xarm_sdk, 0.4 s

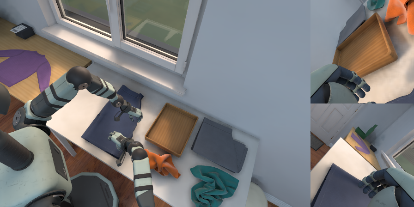R 360 46 135, -16 27 -95, -23 93 30, 52, tips 13 7 104, 18 72 106, 3 72 105, -11 72 102. L 535 153 82, 0 1 -100, -87 49 1, 18, tips 12 -24 104, 18 -54 105, 3 -54 105, -11 -55 102. Base. Camera 300 -372 1028, 34 49 -80, 87 -49 7
right.set_servo_cartesian([360.4, 46.4, 135.1, 162.7, -4.7, -164.3])
right.set_gripper_position(553)
right.move_thumb(12.8, 6.8, 104.4)
right.move_index(18.1, 71.8, 105.5)
right.move_middle(3.1, 71.8, 105.1)
right.move_ring(-10.7, 72.1, 102.0)
left.set_servo_cartesian([534.6, 153.4, 81.5, 179.6, 0.8, -119.4])
left.set_gripper_position(186)
left.move_thumb(12.0, -24.0, 104.5)
left.move_index(17.8, -54.3, 105.2)
left.move_middle(3.1, -54.2, 105.0)
left.move_ring(-10.6, -55.0, 101.9)
base.move(0.0, 0.0, 0.0)

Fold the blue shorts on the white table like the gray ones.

right.set_servo_cartesian([360.1, 45.1, 135.3, 162.6, -4.7, -164.3])
right.set_gripper_position(557)
right.move_thumb(12.8, 6.6, 104.4)
right.move_index(18.1, 71.4, 105.5)
right.move_middle(3.1, 71.4, 105.2)
right.move_ring(-10.6, 71.7, 102.0)
left.set_servo_cartesian([534.3, 152.3, 81.7, 179.6, 0.8, -119.4])
left.set_gripper_position(188)
left.move_thumb(12.2, -23.8, 104.5)
left.move_index(17.7, -54.8, 105.1)
left.move_middle(3.1, -54.0, 105.0)
left.move_ring(-10.6, -55.1, 101.9)
base.move(11.7, 10.8, 4.3)
